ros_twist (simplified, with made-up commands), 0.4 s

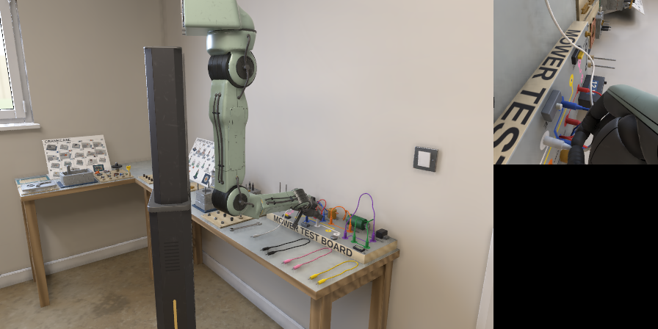R 505 323 76, 82 17 -55, -20 98 0, 0, tips 23 47 129, 25 62 131, 8 55 74, -13 52 66. Base. Camera -58 -1091 671, 16 96 -23, 99 -16 0

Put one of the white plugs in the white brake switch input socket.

twist: {linear: {x: -0.013, y: -0.004, z: 0.000}, angular: {x: 0.00, y: 0.00, z: 0.00}}
gripper: {position: 0.004}
thumb: {thumb_x: -0.006, thumb_y: -0.058, thumb_z: 0.024}
index: {index_x: -0.013, index_y: 0.067, index_z: 0.027}
middle: {middle_x: 0.000, middle_y: -0.005, middle_z: 0.040}
ring: {ring_x: 0.000, ring_y: -0.008, ring_z: 0.032}
cmd_vel: {linear: {x: 0.000, y: 0.000}, angular: {z: 0.000}}
